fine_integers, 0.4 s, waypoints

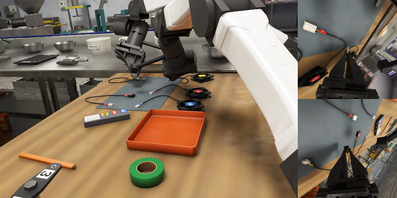R 541 -210 44, 12 66 -74, -34 73 60, 12. L 423 -240 33, -2 -69 -73, 20 -72 67, 5. Camera 147 532 275, 40 -84 -35, -91 -40 -9
54057,-21009,4413,-4093,26946,10001,1183,42313,-23979,3270,23770,2328,-1163,480

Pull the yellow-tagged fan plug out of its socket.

52089,-21896,2042,-4345,28812,7720,187,44839,-24866,1852,23666,2765,619,0
